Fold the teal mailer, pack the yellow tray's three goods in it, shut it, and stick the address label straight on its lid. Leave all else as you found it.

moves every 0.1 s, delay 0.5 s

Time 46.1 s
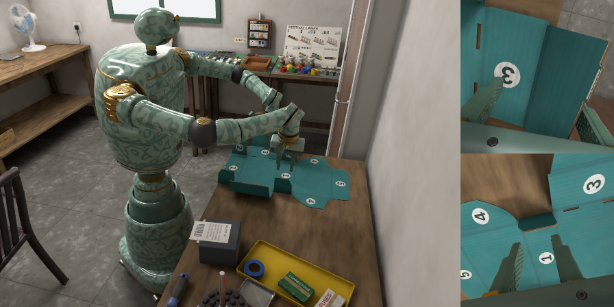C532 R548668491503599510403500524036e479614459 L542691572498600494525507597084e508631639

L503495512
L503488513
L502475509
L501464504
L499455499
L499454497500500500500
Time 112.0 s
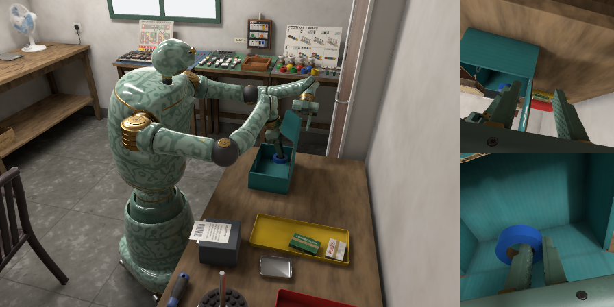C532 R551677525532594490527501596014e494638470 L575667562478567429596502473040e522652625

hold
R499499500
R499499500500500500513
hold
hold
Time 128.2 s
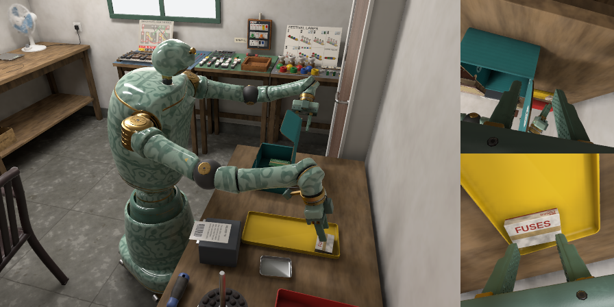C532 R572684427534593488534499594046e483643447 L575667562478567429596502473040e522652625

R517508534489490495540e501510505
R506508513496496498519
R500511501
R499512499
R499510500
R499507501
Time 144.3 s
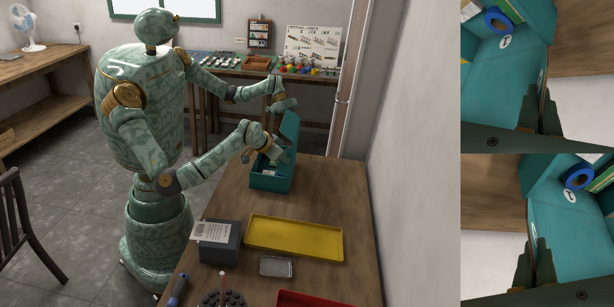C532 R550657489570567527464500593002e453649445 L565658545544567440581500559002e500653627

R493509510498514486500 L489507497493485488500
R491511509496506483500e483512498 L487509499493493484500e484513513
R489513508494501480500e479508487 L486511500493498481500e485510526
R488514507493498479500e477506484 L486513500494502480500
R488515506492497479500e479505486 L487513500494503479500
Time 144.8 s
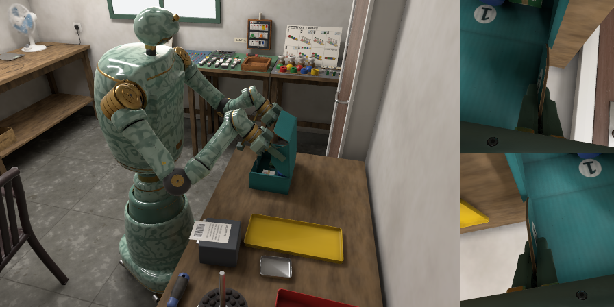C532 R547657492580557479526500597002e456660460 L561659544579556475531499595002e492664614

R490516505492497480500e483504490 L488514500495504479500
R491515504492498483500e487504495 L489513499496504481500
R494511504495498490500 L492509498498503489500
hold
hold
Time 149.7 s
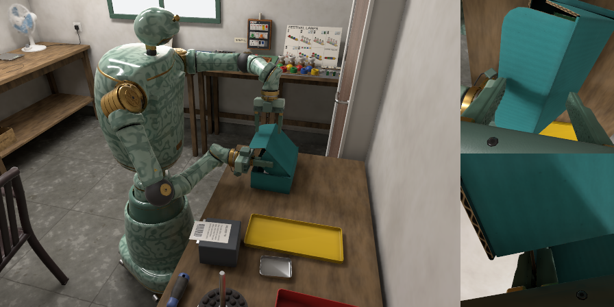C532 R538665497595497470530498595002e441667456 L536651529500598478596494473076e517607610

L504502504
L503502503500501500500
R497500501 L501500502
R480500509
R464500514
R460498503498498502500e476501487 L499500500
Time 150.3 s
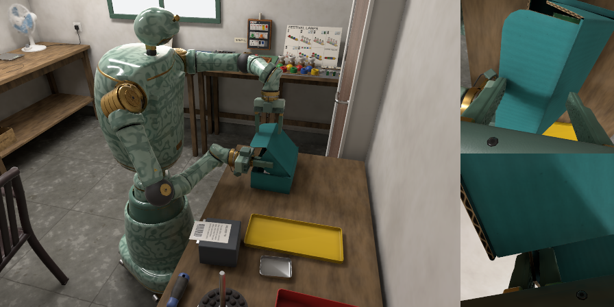C532 R538666497595498470530498595023e441667456 L536652529500598478596494472076e517607610

R466496483494495505500e476485465 L499501500
R476495461489491507500e475465445 L499509499499500497500
R482495447485490509500e471449436 L498517500499500495500
R475498444479491509500e465441441 L498521500499500496500
R464502448474493509500e459440452 L500520500499500497500
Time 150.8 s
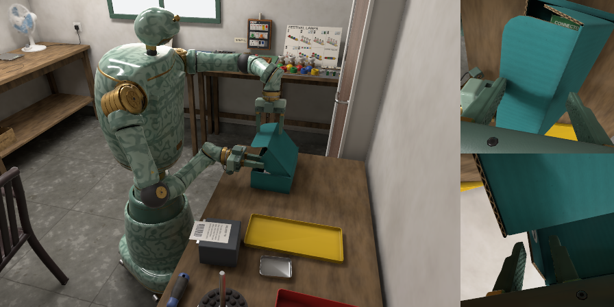C532 R529666500596499471529498596030e436670457 L537652530499598478596494472076e517608610

R457505452471494509500 L501518500499500496500
R456506455470494508500 L502515500498500495500
R455507455469494508500 L501510500499500496500
R455507455469494508500
R455506455469495508500
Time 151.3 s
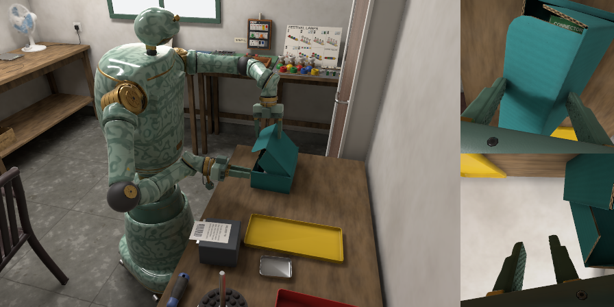C532 R515665478599507485513528595030e421651431 L536659530505597477595489472076e517612612

R455507455468495508500
R455507456468494508500
R455507455469494508500
R455507455469494508500
R458506458471495508500
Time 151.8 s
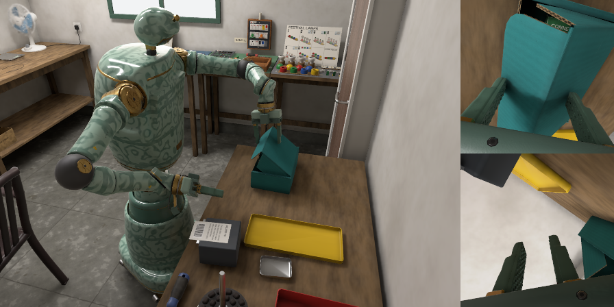C532 R491669455598515489496575566030e399620418 L537664530510596475594483472076e516616614

R473504474482497505500
R490501491
hold
hold
R501500500
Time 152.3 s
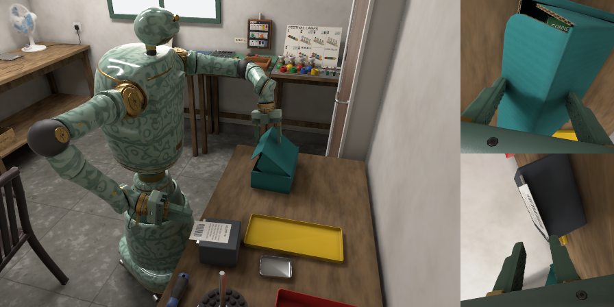C532 R468673431597523488478597514030e389596420 L537664530510596476595483472076e516616613

L501501500499500498490
L503506500496500489490
L504511499494500479490
L504511500493500477490
L503508499494501481484
L502505499496500489500
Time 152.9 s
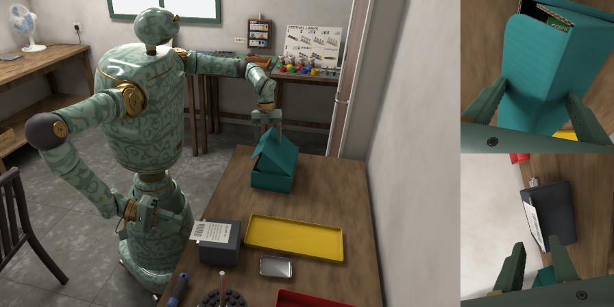C532 R463674427596525487476597503030e388592421 L537664530510596476594483472076e516616613

hold
L500501500500500499500
hold
hold
hold
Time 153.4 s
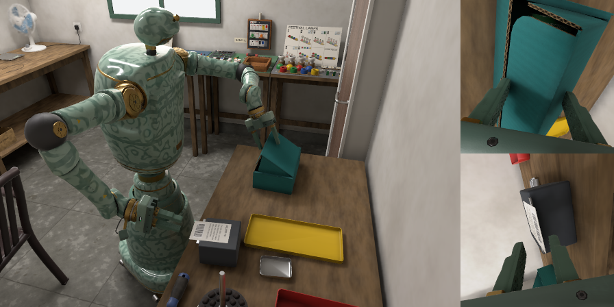C532 R463674427596525487476597504030e388592421 L538668529539586466584452474067e515622619

R517503497 L500502501499500498500
R533506495499500499500 L499505501499500496500
R534506495 L499507501499500495500
R526504496500500500500 L499506501
R514502498 L497505501501500504500
L496505502503500512500
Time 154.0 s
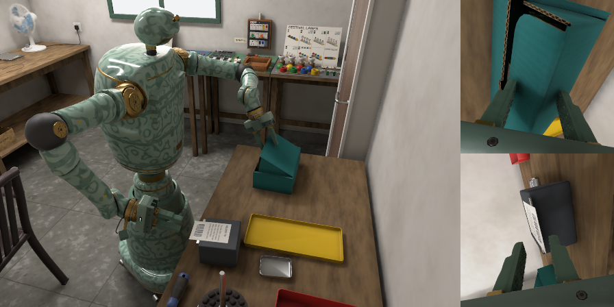C532 R463674427596525487476597504030e388592421 L538668529541585466583450475051e515623620

L496504501504500516500
L496503501505500515497
L497502501503500510500
hold
hold
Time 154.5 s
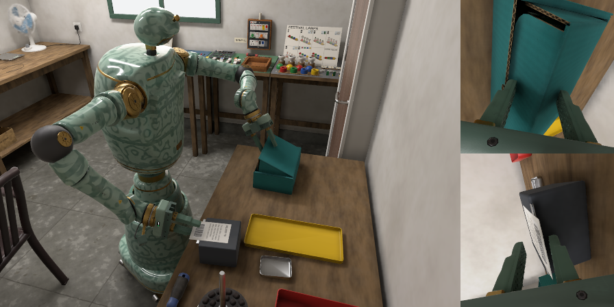C532 R477676425596524487477597503030e390600419 L538671529544583465581447475052e514625621

hold
hold
L500500500500500500503
hold
hold
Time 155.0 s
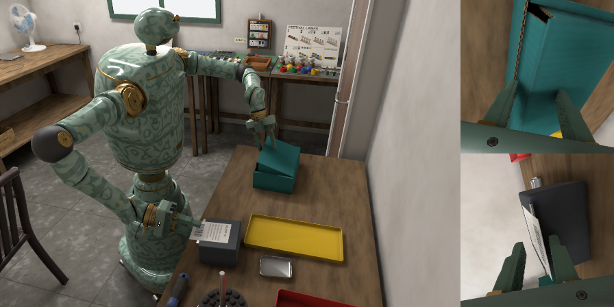C532 R477676425596524487476597503030e391600419 L536672530526592470590466473048e515622618

hold
hold
R500500500500500500470 L500499500500500500515
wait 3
L496502502502500505500
L491507503504500514500
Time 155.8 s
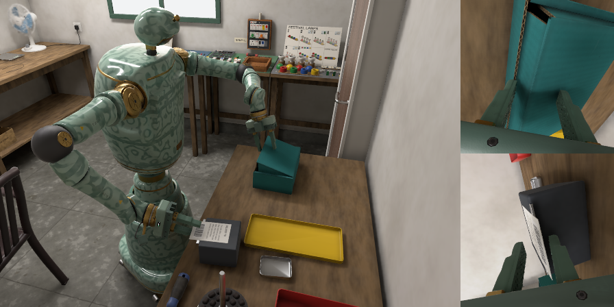C532 R477676425596524487476597503030e390600419 L536672530526592470590466473051e515622618

R500495500 L490509503506500520500
R501487500 L493510501506500521500
R501477500 L496509500506500518500
R502472500 L498509500504500514500
R502469500 L499508500503500509500
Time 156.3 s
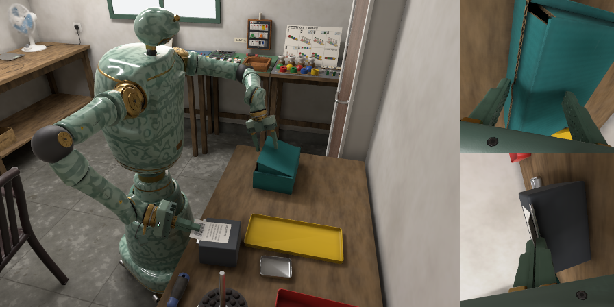C532 R477676425596524487476597503000e391600419 L536672530524593471591468473066e515622618

R503468500 L500507500502500505500
R502475500 L500505500
R502488500 L500506500500500501500
hold
hold
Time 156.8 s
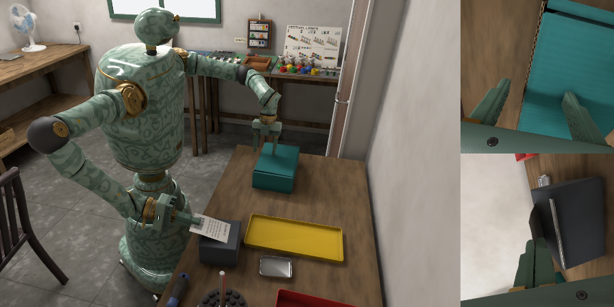C532 R478668424596524487476597503000e389593420 L533677531493598480596502472066e515622610

hold
hold
hold
hold
R502501499
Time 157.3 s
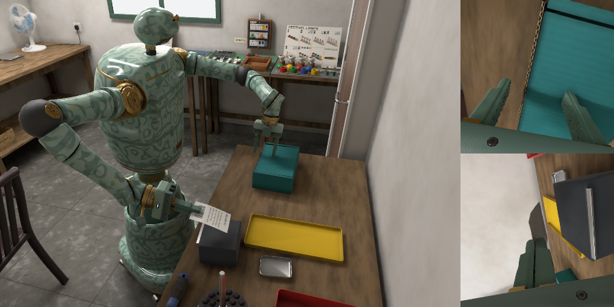C532 R478659425596524487476597503000e386585423 L533677531489598482596506472066e515622609

hold
R501500500
hold
R504499502 L500503501500500502468
R525499508500502500500 L500488501500499502500
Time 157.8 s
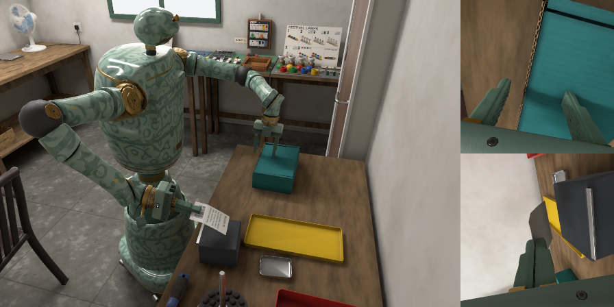C532 R478659425596524487476597503000e386585423 L533677531489598482596505472066e515622609

R548498516500503500500 L502472501501496502500
R558496523500503500500 L510469503501486502500
R557497528500503501500 L516480505500476504500
R553498536500503501500 L520490507500471505500
R549500543500503501500 L521494507500470505500
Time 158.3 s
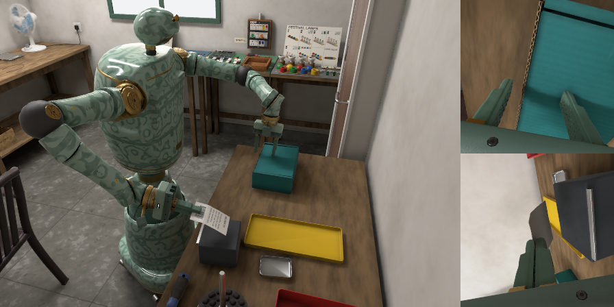C532 R479659425596524487476597503000e387585423 L533677531489598481596506472046e515622609

R543500548500503500500 L521496507500470505500
R540501551500503500500 L520496507500471504500
R538501553500503500500e554560523 L521496507500471504500
R538501554500503501500 L521496507500471504500
R536501555500502500500 L521497507500470505500
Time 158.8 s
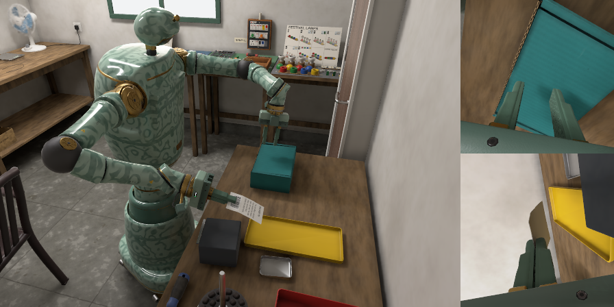C532 R506657437595524482477597504000e397610417 L539667532489597479599511502034e516614610

R532501555500502500500 L520497507500470505500
R525501555500502500500e546532545 L520496507500471504500
R519502557e540526547 L521496507500471504500
R511503558e532524548 L521496508500471504500
R506504559e525521549 L519496507500473504500
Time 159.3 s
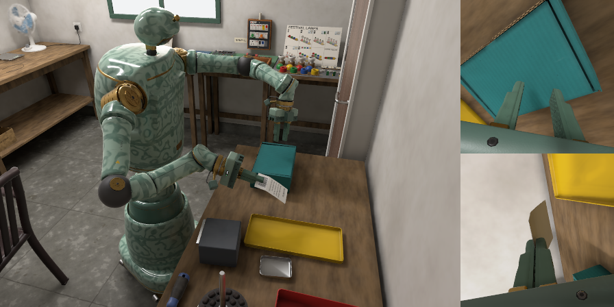C532 R528657462594524476477597506000e423644427 L550665536494596474583519552034e517611612

R502503558500500499500e521518549 L511498504500483502500
R500503558e518514549
R499504558e515512549
R499503554e512508547 L500499500
R499502534e507504529 L500499500500500500500
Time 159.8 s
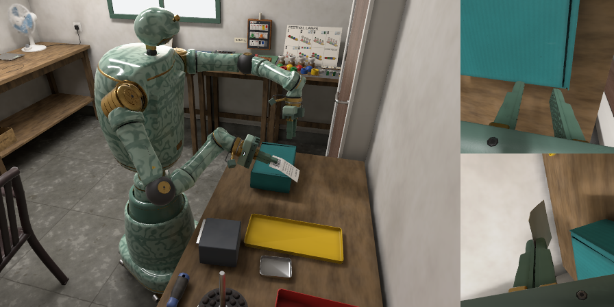C532 R541659492593525473476597507000e445661451 L562663540501596472542525587034e517608612

R499500512 L499499500
hold
hold
R500500500
hold
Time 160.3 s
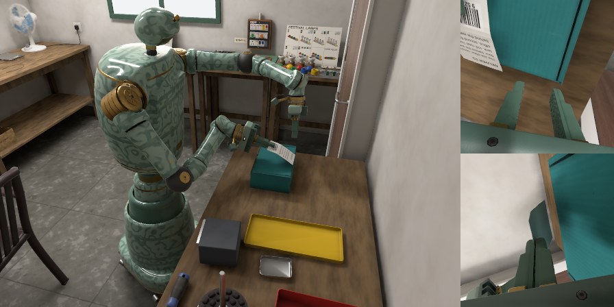C532 R541661522593524473477597507000e455668477 L565663541503596472528526593034e517608611

hold
L499499501
L499499501
hold
hold
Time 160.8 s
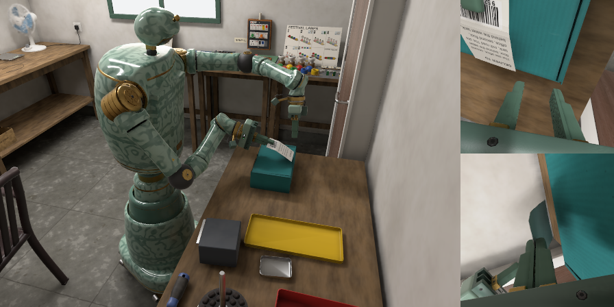C532 R541661525593524473477597507000e455669480 L565662541503596473527526593034e517608611

R492499501499498500500
R486500503499496500500
R488507503499497499500
R494514502500499498500
R498515500500500498500
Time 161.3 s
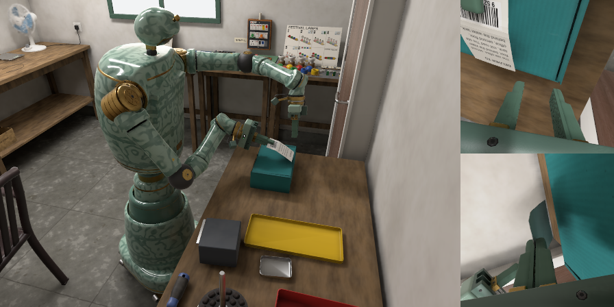C532 R541661525593524473477597507000e455669480 L565662541503596473527526593034e517607612

R499512500 L499501498
R497511500 L493505489504499498500
R496511501 L487509479508499497500
R495511500 L483511474510499496500
R496509500 L483512474510498496500
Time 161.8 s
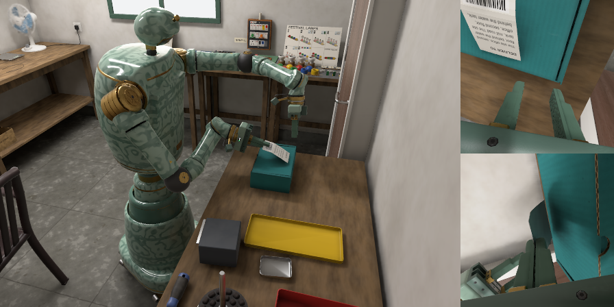C532 R537665526594522476478597505000e452670477 L565662541503596473527526593034e517607612

R496508501 L484512475510498496500
R497507501 L485512476509498496500
R498504500 L488515479507499497500
L492518485505499498500
L495520490
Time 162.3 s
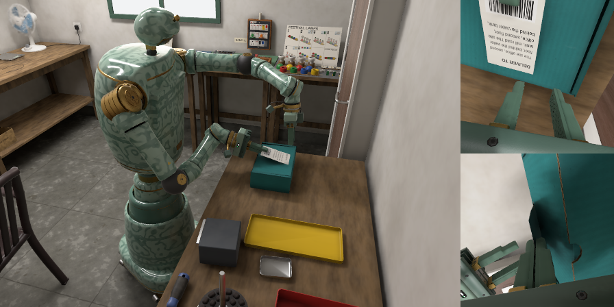C532 R536671526595522476479598505000e450671476 L559667532507598483527514595034e516607604

R499499501 L498518494
L499511497
L500506499
hold
hold
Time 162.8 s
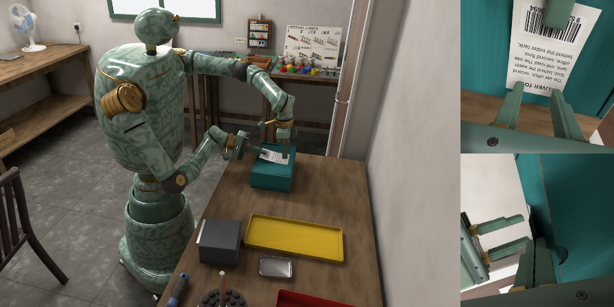C532 R535673526595522476479598505000e449672476 L554675522513599497524500597034e513609587

R499500501500500500510
hold
hold
hold
hold
